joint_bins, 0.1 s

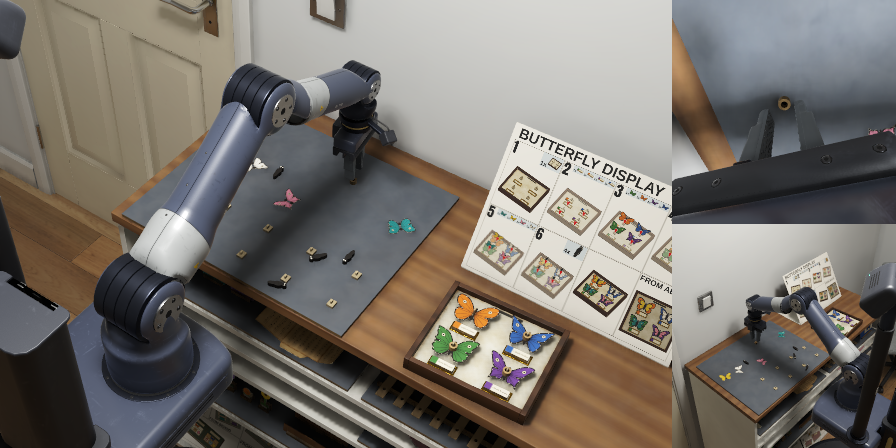R joints 1 63 49 0 68 82, 673 -12 47, 1 0 -100, -99 -12 -1, 26. Torso joints 527. Base. Camera -619 -777 1443, 59 37 -72, 55 -83 3

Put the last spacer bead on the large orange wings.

128 129 129 128 127 128 61 128 128 128 128
